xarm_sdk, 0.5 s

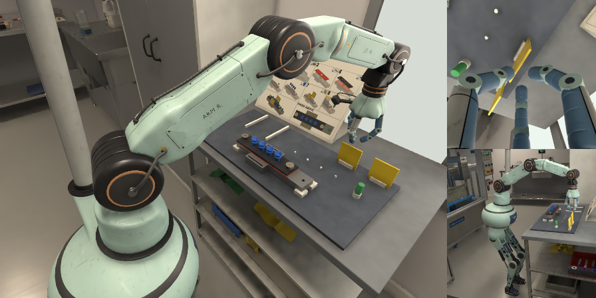R 633 -147 133, 0 0 -100, 100 0 0, 22, tips 0 -19 147, 16 10 146, -17 10 147. Base. Camera -92 -391 597, 48 62 -62, 78 -62 -2
arm.set_servo_cartesian([633.2, -146.5, 133.2, 179.9, 0.1, 89.9])
arm.set_gripper_position(135)
arm.move_thumb(0.0, -19.4, 146.6)
arm.move_index(16.2, 9.7, 146.4)
arm.move_middle(-16.9, 9.8, 146.6)
base.move(0.0, 0.0, 0.0)

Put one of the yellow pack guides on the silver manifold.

arm.set_servo_cartesian([632.3, -147.2, 104.1, 177.2, 0.0, 89.9])
arm.set_gripper_position(136)
arm.move_thumb(0.0, -19.5, 146.7)
arm.move_index(16.5, 9.9, 146.5)
arm.move_middle(-16.6, 10.2, 146.7)
